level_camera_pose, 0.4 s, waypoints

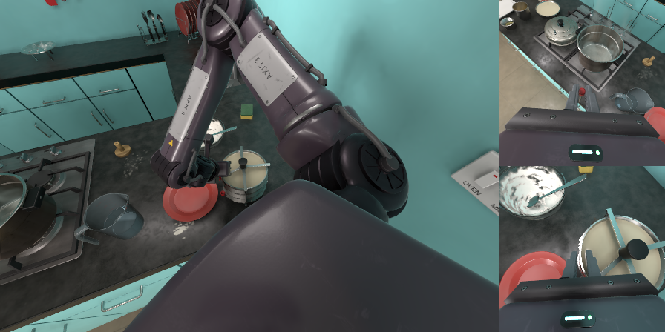R -100 551 386, 14 78 61, 99 -12 -7, 16. L -552 320 -37, -58 73 35, 52 0 86, 11. Base. Head -53 55. Camera 1549, 0 82 58, 100 0 0
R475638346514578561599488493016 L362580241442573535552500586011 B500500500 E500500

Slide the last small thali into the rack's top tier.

R475638346514578561599487493016 L362580241442573535551499586000 E502499
